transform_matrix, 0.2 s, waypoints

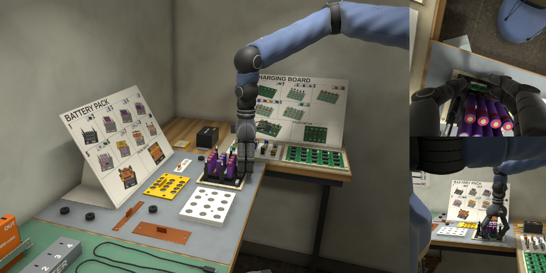R 617 -385 831, -4 5 -100, -23 97 5, 48, tips 0 -35 176, 15 31 177, -15 39 178. Base. Camera 459 615 1320, 27 -90 -35, -96 -30 1
matrix: -0.972 -0.231 -0.037 0.617 -0.233 0.971 0.046 -0.385 0.025 0.054 -0.998 0.831; gripper: 0.048; thumb: 0.000 -0.035 0.176; index: 0.015 0.031 0.177; middle: -0.015 0.039 0.178
base: 0.000 0.000 0.000

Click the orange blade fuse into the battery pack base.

matrix: -0.972 -0.231 -0.037 0.617 -0.233 0.971 0.046 -0.385 0.026 0.054 -0.998 0.831; thumb: 0.000 -0.036 0.176; index: 0.015 0.034 0.177; middle: -0.015 0.035 0.178
